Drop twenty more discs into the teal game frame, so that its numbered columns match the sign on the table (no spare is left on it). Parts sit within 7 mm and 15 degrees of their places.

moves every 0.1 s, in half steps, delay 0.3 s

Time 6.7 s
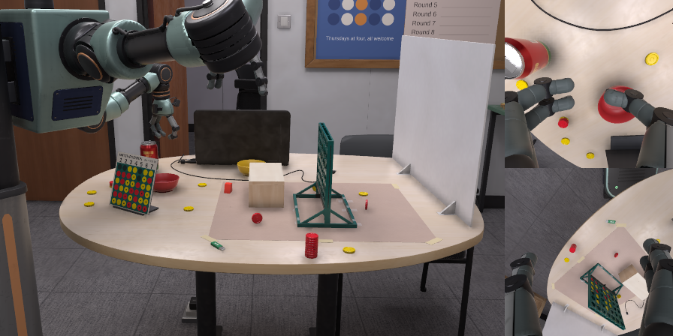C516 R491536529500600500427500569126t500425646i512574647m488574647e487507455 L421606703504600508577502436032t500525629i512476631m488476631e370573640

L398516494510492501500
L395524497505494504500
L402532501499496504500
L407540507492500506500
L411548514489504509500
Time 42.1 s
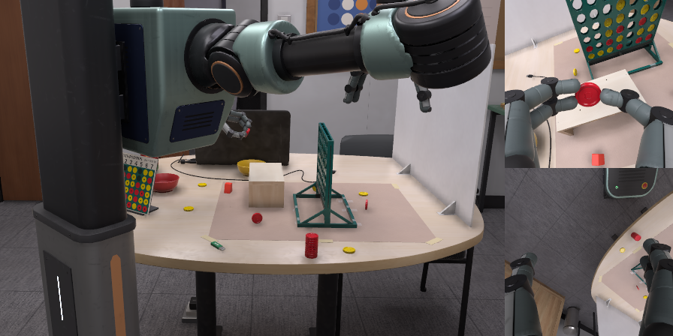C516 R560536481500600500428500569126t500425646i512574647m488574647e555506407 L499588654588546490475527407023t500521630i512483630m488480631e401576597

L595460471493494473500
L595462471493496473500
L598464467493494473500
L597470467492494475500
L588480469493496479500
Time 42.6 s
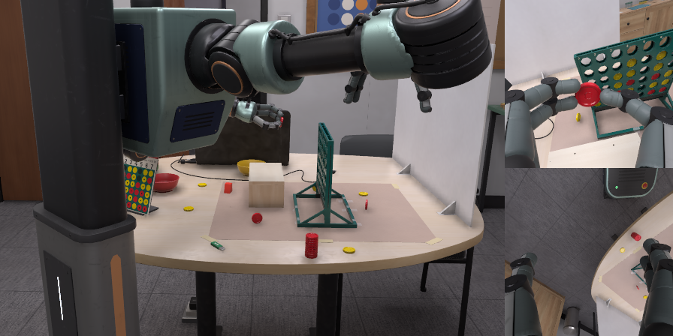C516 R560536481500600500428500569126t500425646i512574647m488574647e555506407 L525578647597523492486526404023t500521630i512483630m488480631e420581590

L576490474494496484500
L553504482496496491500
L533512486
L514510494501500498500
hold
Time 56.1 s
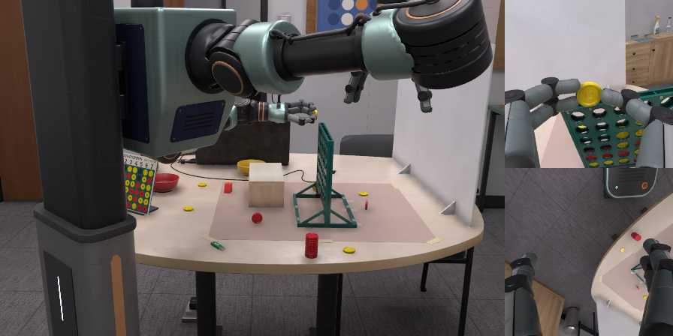C516 R560536481500600500428500569126t500425646i512574647m488574647e555506407 L550571638600502496495523403023t500522630i512483630m488481631e437581583

hold
hold
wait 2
L494500500
hold
L496498501
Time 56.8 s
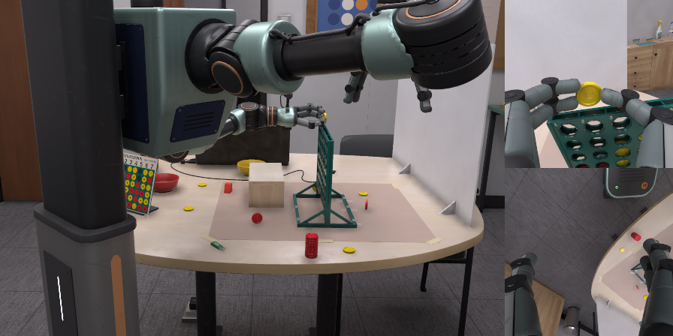C516 R560536481500600500428500569126t500425646i512574647m488574647e555506407 L555573637600500497497522403023t500522630i512483630m488481631e443580581

hold
hold
L498504501501514498500
L497508503499526498500
L495506505499520498500
L496506501
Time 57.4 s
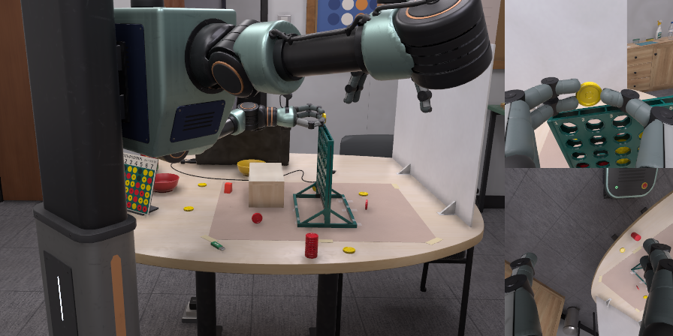C516 R560536481500600500428500569126t500425646i512574647m488574647e555506407 L555574637600500496496522403023t500522630i512483630m488481631e442580581

L497504497t500493496m500504499
L497502497
hold
hold
hold
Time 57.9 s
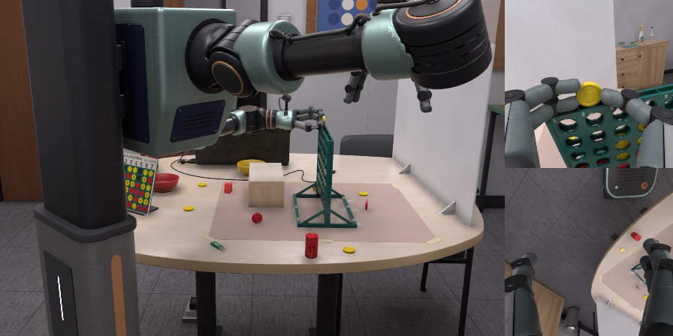C516 R560536481500600500428500569126t500425646i512574647m488574647e555506407 L555576637599499484485522404023t500522630i512483630m488481631e444576587

Lt500497498i500502499m500503499
Lt500501500i500501500m500501500
Lt500502500i500498500m500498500
Lt500503500i500496500m500497500
Lt500504500i500495500m500495500
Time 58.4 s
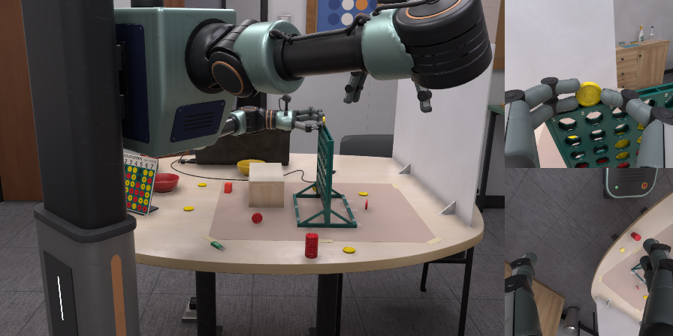C516 R560536481500600500428500569126t500425646i512574647m488574647e555506407 L555576637599499485485522404023t500522630i512483631m488480631e444576586

Lt500503500i500495500
Lt500501500m500498500
hold
hold
hold
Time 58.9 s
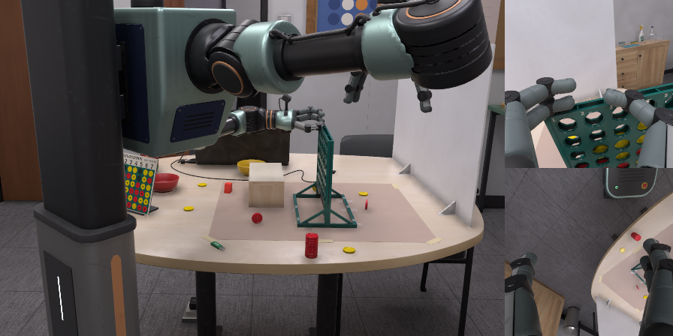C516 R560536481500600500428500569126t500425646i512574647m488574647e555506407 L555576637599499485485522404032t500526630i512478631m488476631e444576586

L492494500
L485488502
L469486508501502502500
L449486513502502507500m500500499
L429502517504502516500
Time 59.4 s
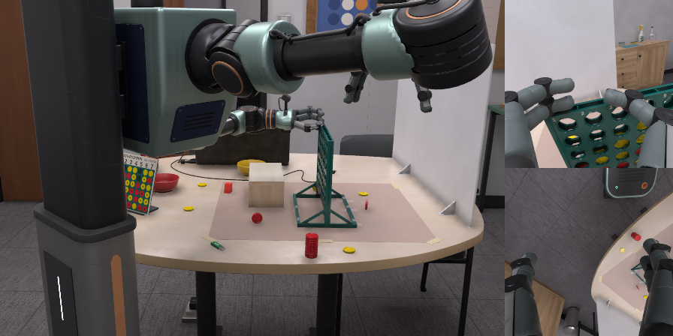C516 R560536481500600500428500569126t500425646i512574647m488574647e555506407 L554576637599499485485522404032t500526630i512476631m488476631e444576586

L414526524505504526500
L409544528503504532500
L408548530502504536500
L409546528502504538500
L406544530502504538500
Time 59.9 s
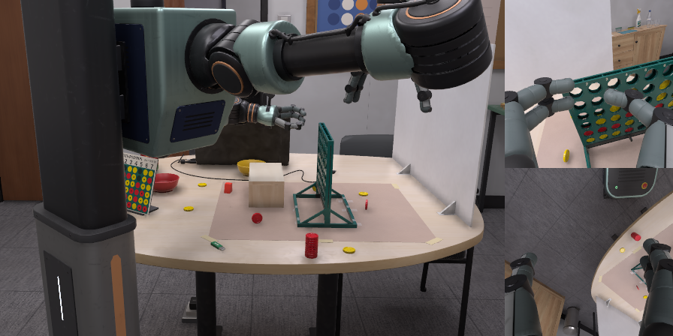C516 R560536481500600500428500569126t500425646i512574647m488574647e555506407 L538578642597514483480522405032t500526630i512476631m488476630e433579589

L407544528500504535500
L408544530500502535500
L408544530501502534500
L406544530501502532500
L414538526503502528500
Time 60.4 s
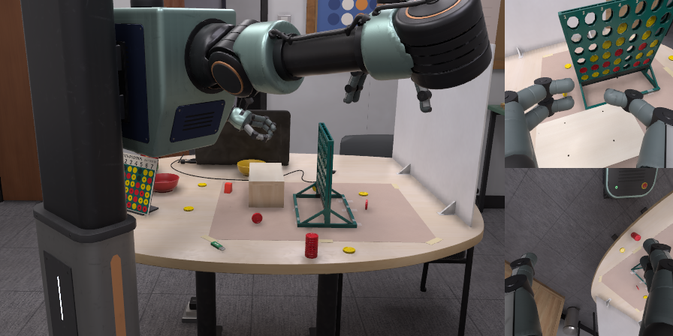C516 R560536481500600500428500569126t500425646i512574647m488574647e555506407 L513592650587545480471515406032t500526630i512476631m488476630e419577596

L428524519502502523500
L449514513500500516500
L476504506
hold
hold
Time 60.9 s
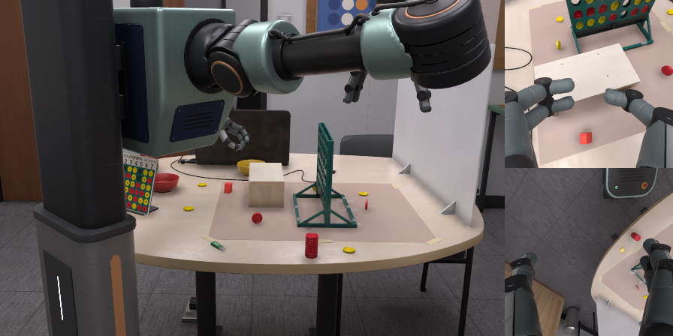C516 R560536481500600500428500569126t500425646i512574647m488574647e555506407 L492602657573566480467508406032t500526630i512476631m488476630e409573601

hold
hold
L499498498
L501498498
hold
L501498498
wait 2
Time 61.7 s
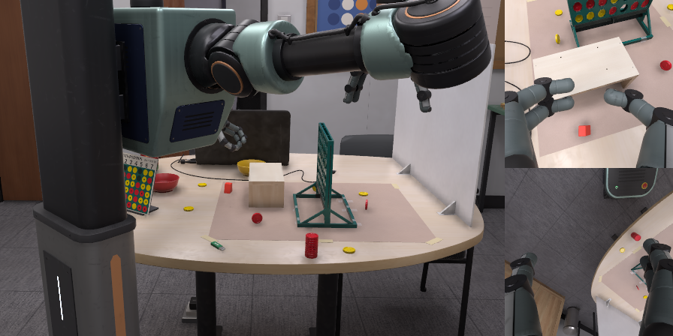C516 R560536481500600500428500569126t500425646i512574647m488574647e555506407 L490602657572567480467507406032t500526630i512476631m488476630e408573601

B500501500
B498508500
B494521500
B490536499
B487547499
B484555500
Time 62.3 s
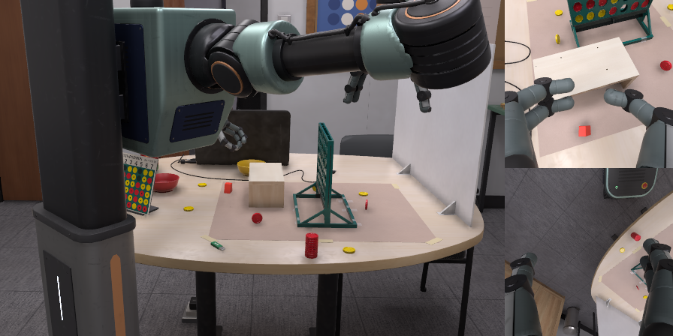C516 R560536481500600500428500569126t500425646i512574647m488574647e554506407 L490602658571567480467507406032t500526630i512476631m488476630e407573601

B483559500
B484556499
B487548499
B489538500
B493524500
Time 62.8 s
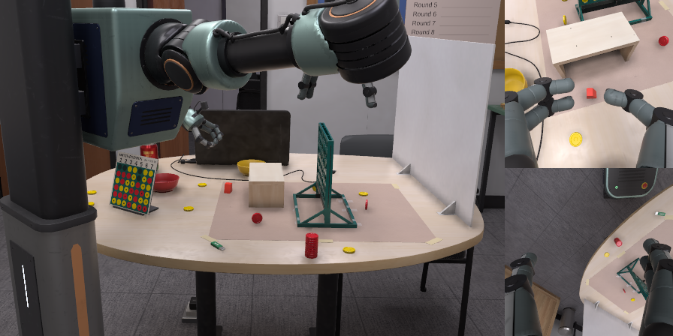C516 R536536493500600500428500569126t500425646i512574647m488574647e531506419 L467602670572567480467507406032t500526630i512476631m488476630e385573614

hold
hold
hold
hold
hold
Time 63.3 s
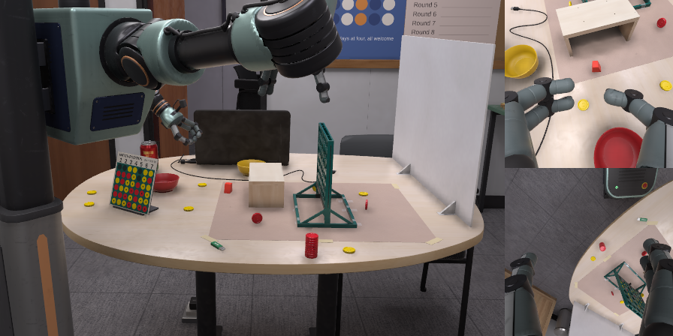C516 R519535502500600499428501569126t500425646i512574647m488574647e516506428 L451603679572567480467507406032t500526630i512476631m488476630e370573622

hold
hold
hold
hold
L485506502503498505500
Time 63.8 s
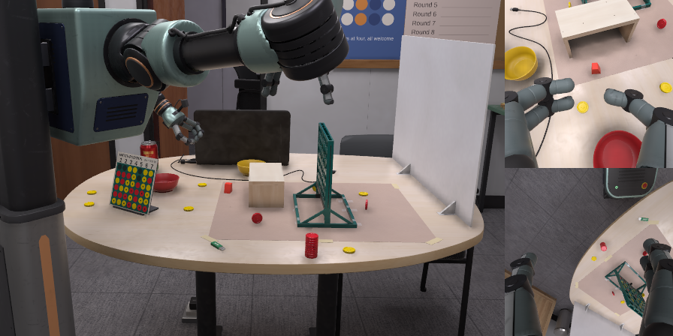C516 R521536501500600500428500569126t500425646i512574647m488574647e516506427 L452602678572567480467507406032t500526630i512476631m488476630e370573622

L467516507506494510500
L443522509509490513500
L426522506513488514500
L407522499517486515500
L396518492518486518500
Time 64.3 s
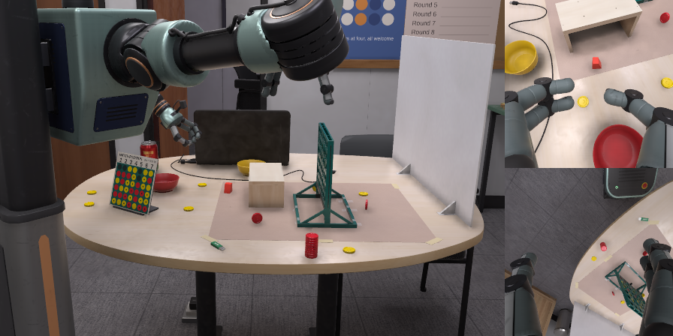C516 R521536501500600500428500569126t500425646i512574647m488574647e516506427 L449604679569570482468508406032t500526630i512476631m488476630e367573621

L393514489515486519500
L395512489512488522500
L396516494509490526500
L397520498505492526500
L397528504502492530500
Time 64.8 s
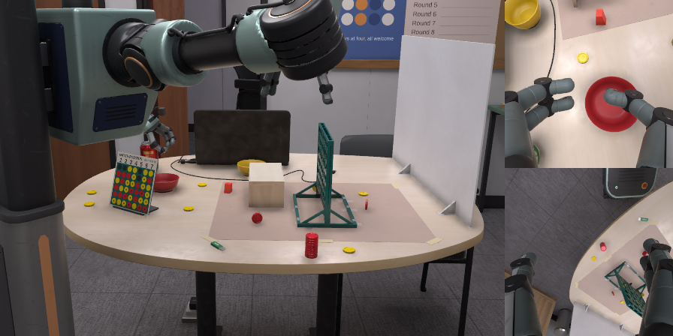C516 R521536501500600500428500569126t500425646i512574647m488574647e516506427 L425610679559581501478517404032t500526630i512476631m488476630e341569617

L402534508500492531500
L403544514495492532500
L409546522493492531500
L420542540491492533500
L437532555490492535500
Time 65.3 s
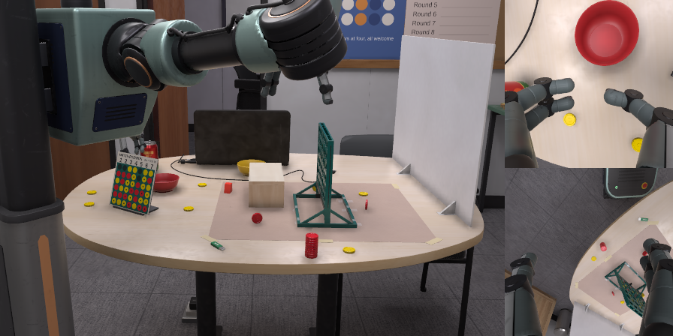C516 R521536501500600500428500569126t500425646i512574647m488574647e516506427 L398617680537593509481517403032t500526630i512476631m488476630e323554616

L472516563491496533500
L502506561492500527500
L518510538495502517500
L516518517497502510500
L508514502
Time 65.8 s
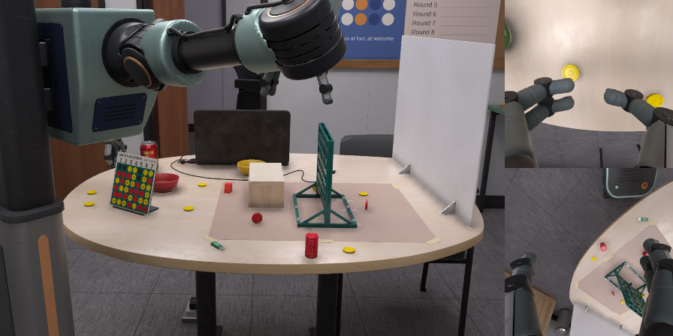C516 R521536501500600500428500569126t500425646i512574647m488574647e516506427 L379627691509600503485504401032t500526630i512476631m488476630e338564619

L502504501501500502500
hold
L501498498
hold
hold
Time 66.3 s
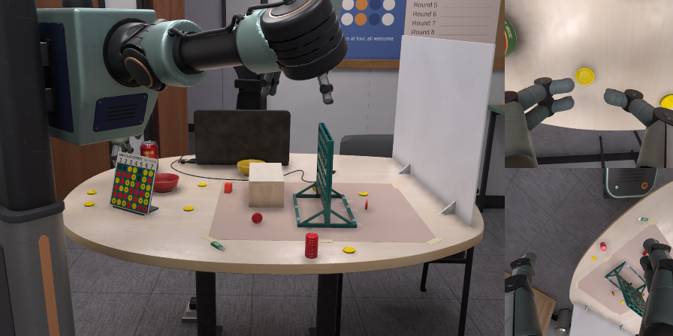C516 R521536501500600500428500569126t500425646i512574647m488574647e516506427 L382630697500600500484500401032t500526630i512476631m488476630e352568623

L501526504
L502552509501500498500
L504556507
L501546502
L500530500
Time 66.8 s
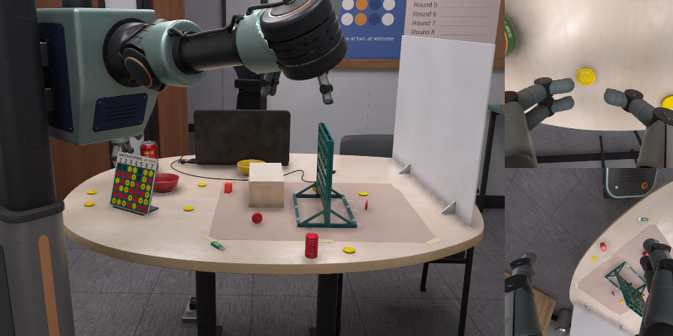C516 R521536501500600500428500569126t500425646i512574647m488574647e516506427 L382632697500600500484500401032t500526630i512476631m488476630e354568623

L499520498
L498508499
hold
hold
Lt500496499i500504500m500504500
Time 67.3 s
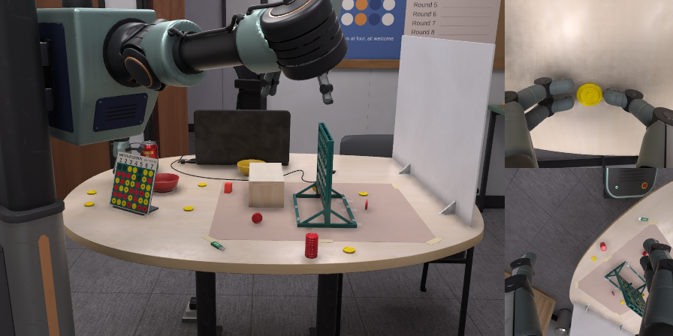C516 R521536501500600500428500569126t500425646i512574647m488574647e516506427 L383643698500600500484500401032t500526630i512476631m488476630e360569624

Lt500495499i500505500m500505500
L500498500t500495500i500505500
Lt500499500i500504500m500502500
Li500500499
Lt500499498i500500499m500503499
L499498498i500500499
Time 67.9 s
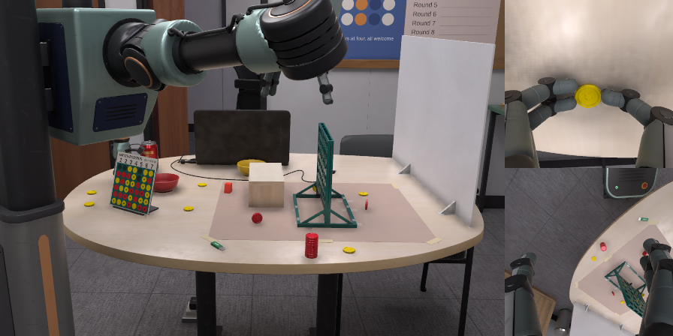C516 R521536501500600500428500569126t500425646i512574647m488574647e516506427 L383644698500600500484500401025t500522629i512481631m488479631e360569624

L498488499t500497499i500502500m500504499
L492478498501498498500
L481464493503492497500i500502500
L469460479504486495500t500496498i500503499m500505498
L464470457506482487500t500495498
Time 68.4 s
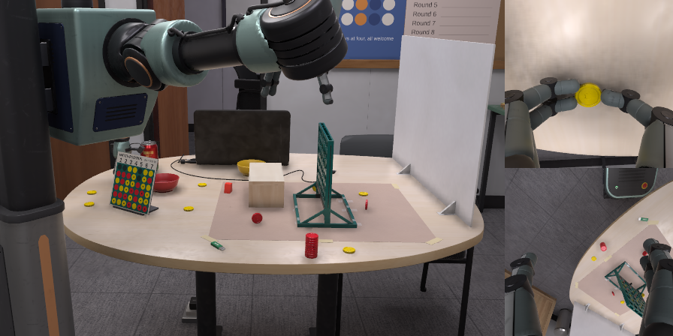C516 R521536501500600500428500569126t500425646i512574647m488574647e516506427 L383642699501600500484500401024t500522629i512482630m488480631e360569624

L475486435503478480500t500494498i500503499m500506498
L514484435501486473500
L557472454502496471500
L580460481506504473500
L588454504509508476500
